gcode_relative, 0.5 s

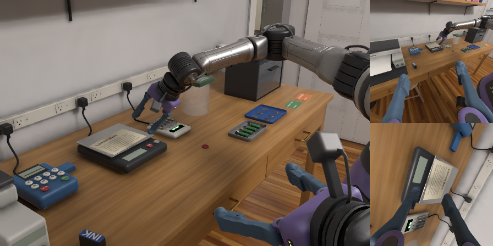R 520 -533 893, 50 -30 -81, 64 -51 58, 50. L 406 121 1063, 29 -91 -29, -89 -36 26, 100. Camera 563 507 1341, -14 -91 -40, -99 15 1

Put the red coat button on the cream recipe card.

T1 G91 G1 X-60.1 Y-18.4 Z-9.6 A13.4 B-5.8 C-27.9 S46.3
